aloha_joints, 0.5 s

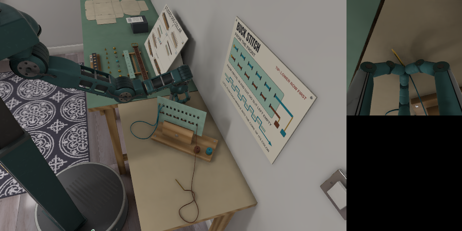R joints 37 50 56 39 -102 97, 554 -285 22, 0 -5 -100, -59 -81 4, 2, tips 0 -8 136, 10 6 137, -7 4 136. Torso joints 579. Base. Camera -194 -753 889, 56 37 -74, 59 -81 4
[0.654, 0.868, 0.972, 0.679, -1.776, 1.700, 0.01, 0.000, -0.008, 0.136, 0.010, 0.006, 0.137, -0.007, 0.004, 0.136, 0.579, 0.000, 0.000, 0.000]

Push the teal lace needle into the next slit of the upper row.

[0.585, 0.980, 0.831, 0.416, -1.899, 1.176, 0.00, 0.000, 0.002, 0.128, -0.006, -0.003, 0.124, 0.006, -0.004, 0.124, 0.579, 0.000, 0.000, 0.000]
